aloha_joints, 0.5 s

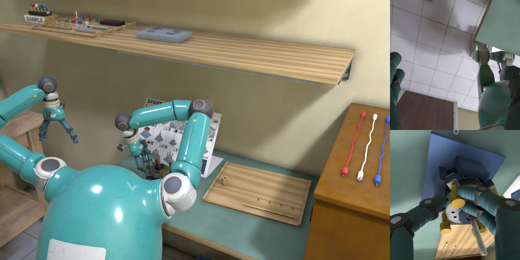R joints 146 40 -85 117 -67 95 -79, 356 -22 982, 16 -27 -95, 99 9 14, 16, tips 0 -19 146, 12 12 145, -12 16 146. L joints 124 109 -53 121 -51 115 -37, 320 342 1094, 0 0 -100, 0 -100 0, 126, tips 0 75 145, 12 -74 147, -12 -74 147. Torso joints 377. Camera -834 -500 1815, 86 20 -46, 22 -98 0
[2.169, 1.901, -0.933, 2.120, -0.894, 2.012, -0.650, 1.00, 0.000, 0.075, 0.145, 0.012, -0.074, 0.147, -0.012, -0.074, 0.147, 2.547, 0.699, -1.475, 2.037, -1.165, 1.656, -1.387, 0.13, 0.000, -0.019, 0.146, 0.012, 0.012, 0.145, -0.012, 0.016, 0.146, 0.377]

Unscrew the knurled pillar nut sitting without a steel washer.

[2.166, 1.902, -0.934, 2.123, -0.894, 2.009, -0.650, 1.00, 0.000, 0.075, 0.145, 0.012, -0.074, 0.147, -0.012, -0.074, 0.147, 2.668, 0.703, -1.613, 2.036, -1.109, 1.533, -0.264, 0.22, 0.000, -0.023, 0.145, 0.012, 0.021, 0.146, -0.012, 0.022, 0.146, 0.378]
